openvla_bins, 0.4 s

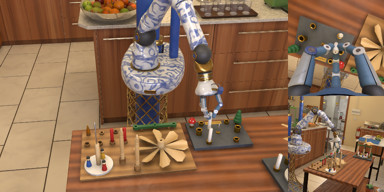R 267 78 1312, 17 96 21, -98 14 13, 8, tips 0 -13 145, 10 6 146, -10 6 145. Base. Camera 901, 0 -84 -53

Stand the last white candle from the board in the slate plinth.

197 145 119 135 107 119 0 128 128 128 128 128 128 128 128 128 128 128 128
